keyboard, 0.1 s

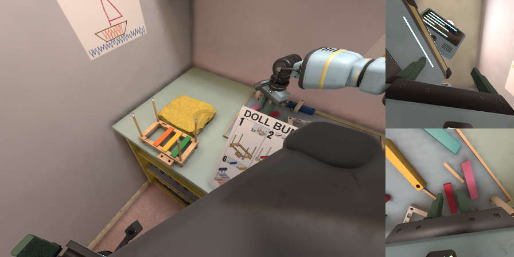R 334 485 523, -1 100 0, -38 0 92, 33. L -145 245 -10, 17 -98 10, -93 -13 35, 110. Base. Head -30 50. Camera 550, 0 76 64, 100 0 0

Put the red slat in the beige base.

R> d1 f1
